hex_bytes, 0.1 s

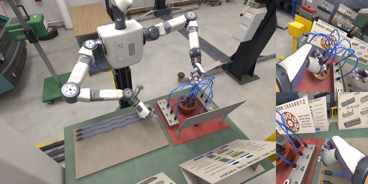R 80 799 550, 74 66 15, 22 -2 -98, 9, tips 15 30 124, 15 64 126, 7 43 74, -10 41 66, -22 40 59. L 336 682 717, -60 51 -62, -72 0 70, 9, tips 15 -30 124, 15 -64 126, 6 -43 74, -10 -40 66, -21 -39 60. Base. Camera 902, -3 73 68, 100 4 0

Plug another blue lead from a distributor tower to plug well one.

7327C173E7FB7667EFE8D80080080080080080080080080080080080080080080087087382F7CC76B834E6C800800800800800800800800800800800800800800800800800800
